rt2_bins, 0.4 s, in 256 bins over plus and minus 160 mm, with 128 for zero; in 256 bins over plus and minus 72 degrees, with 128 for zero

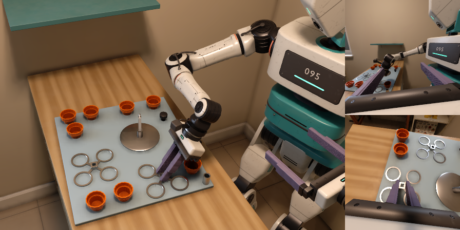R 560 -185 32, 47 -17 -86, -35 -94 0, 22. L 402 105 283, -25 -97 -7, -96 24 14, 128. Camera 1064 322 901, -54 -52 -66, -72 69 5

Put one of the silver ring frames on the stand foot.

0 125 117 160 128 128 128 255 128 128 128 128 128 128 0
